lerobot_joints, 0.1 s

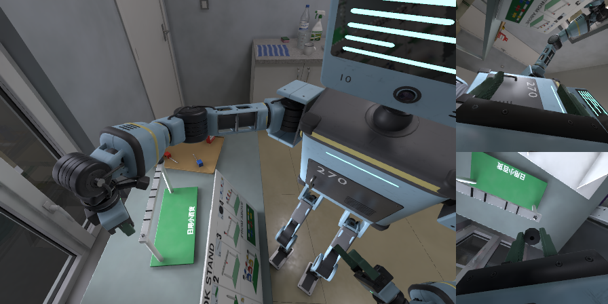R joints 117 37 -77 54 -96 106 -154, 621 -374 274, -1 0 -100, 16 99 0, 31. L joints 3 34 -17 123 -49 67 19, 234 86 135, -12 -95 28, 42 21 88, 110. Torso joints 450. Base. Camera 614 -8 773, -51 -49 -71, -67 74 -3
{"right_j1.pos": 117.0, "right_j2.pos": 37.3, "right_j3.pos": -77.1, "right_j4.pos": 54.1, "right_j5.pos": -95.8, "right_j6.pos": 106.2, "right_j7.pos": -154.3, "right_grip.pos": 28, "left_j1.pos": 3.0, "left_j2.pos": 33.5, "left_j3.pos": -17.1, "left_j4.pos": 122.9, "left_j5.pos": -49.3, "left_j6.pos": 67.2, "left_j7.pos": 18.7, "left_grip.pos": 100, "t1.pos": 450.0, "forward.pos": 0.0, "left.pos": 0.0, "turn_left.pos": 0.0}

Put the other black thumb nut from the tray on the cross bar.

{"right_j1.pos": 116.2, "right_j2.pos": 35.7, "right_j3.pos": -77.2, "right_j4.pos": 53.2, "right_j5.pos": -96.1, "right_j6.pos": 105.0, "right_j7.pos": -153.5, "right_grip.pos": 0, "left_j1.pos": 3.0, "left_j2.pos": 33.5, "left_j3.pos": -17.1, "left_j4.pos": 122.9, "left_j5.pos": -49.4, "left_j6.pos": 67.1, "left_j7.pos": 18.8, "left_grip.pos": 100, "t1.pos": 450.0, "forward.pos": -0.3, "left.pos": 0.1, "turn_left.pos": 0.0}
